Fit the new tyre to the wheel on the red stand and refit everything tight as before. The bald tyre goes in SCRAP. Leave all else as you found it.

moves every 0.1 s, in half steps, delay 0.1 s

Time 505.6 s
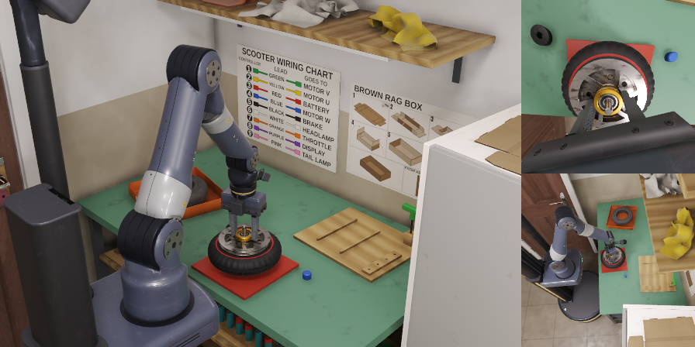C527 R487742627500600500587500451049e465612587

R499502496500620500500
R499502496501620501500
R499502496501620501500
R500502497500620500500
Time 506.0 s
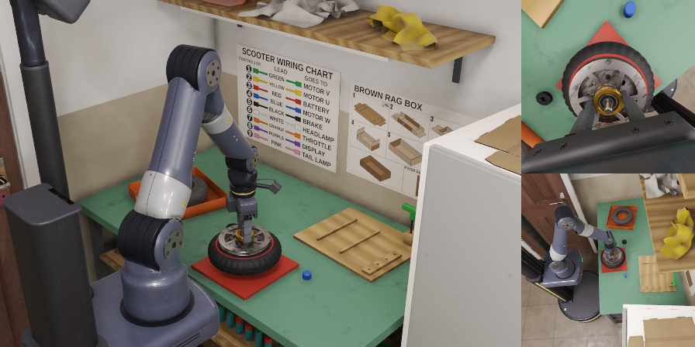C527 R487742627500600500518500402049e465612587

R499502499501620501500
R499502499501618501500
R499502499501620501500
R499502499501620499500
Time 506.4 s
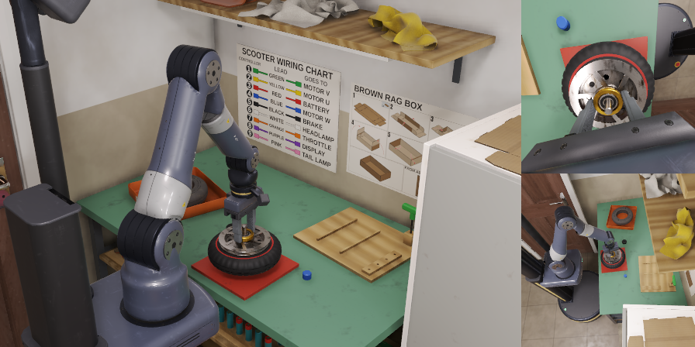C527 R487742627500600499435499424049e465612587

R499502499501620499500
R499502499501622499500
R499502499503610500500
R500502500501568499500
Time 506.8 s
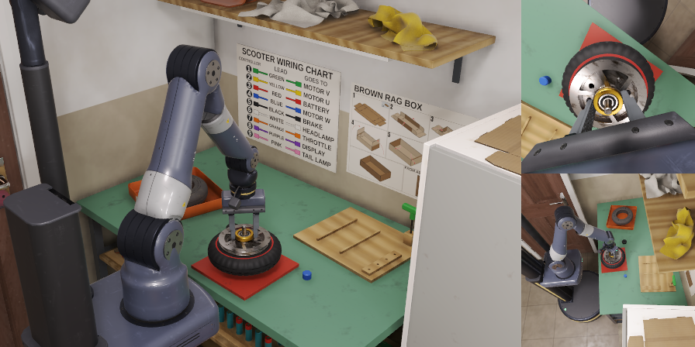C527 R487742627500600499400500503049e465612587

R501502499500526500500
hold
hold
R500502500500500500510
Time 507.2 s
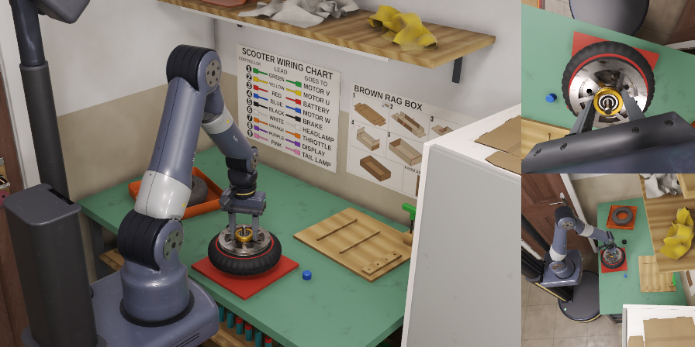C527 R487742627500600500403500523049e465612587

R500502500500500500509
hold
R500500497
R500498497500492500500
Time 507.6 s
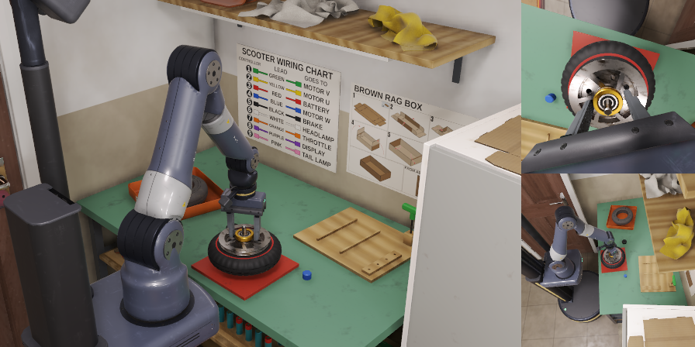C527 R487743627500600500403500523058e465612587

R500498497500452500500
R501498499500408500500
R500500497500388500500
R499500499500386500500
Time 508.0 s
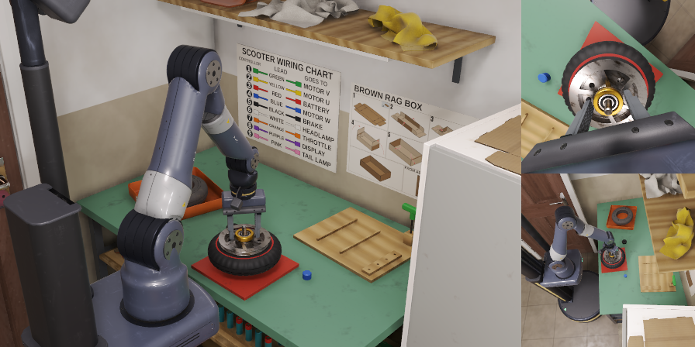C527 R487743627500600500403500477058e465612587

R499498499500382500500
R501498499500384500500
R501500499500382500500
R501500499500384500500
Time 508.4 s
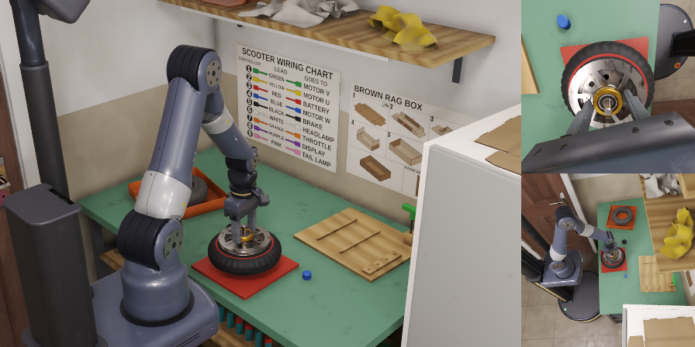C527 R487743627500600500455500411058e465612587

R499498499500384500500
R499498499500386500500
R500500497500384500500
R500500497500384500500
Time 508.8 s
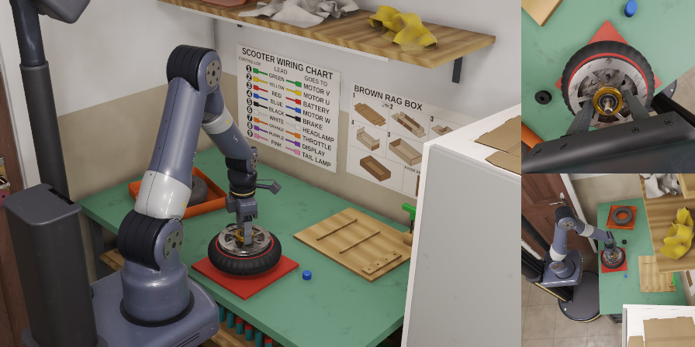C527 R487743627500600500539500408058e465612587

R500498497500384500500
R500498500500386500500
R501498499499386499500
R500500497499384499500
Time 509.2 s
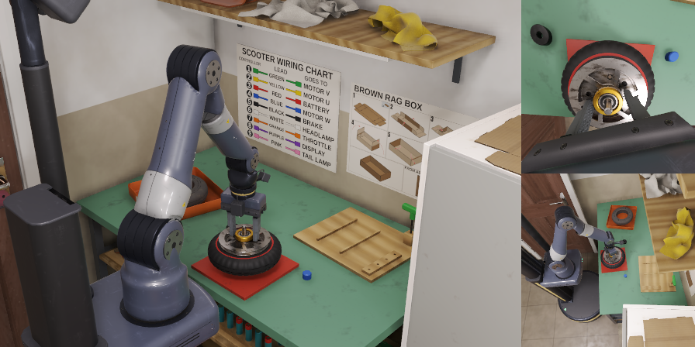C527 R487743627500600500596500471058e465612587

R499500499500384500500
R499498499500384500500
R501498499500384500500
R501500499500384500500
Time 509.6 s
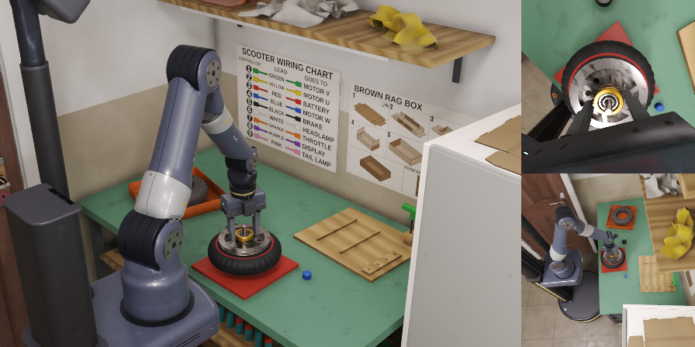C527 R487742627500600500584500554058e465612587

R501500499500382500500
R500498497500384500500
R500498497500384500500
R499498499500392500500
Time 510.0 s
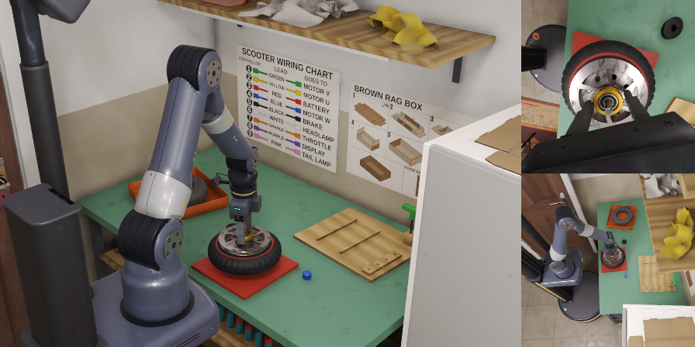C527 R487742627500600500511500599058e465612587

R500500500501434499500
R501500499501476499500
R500498497
hold
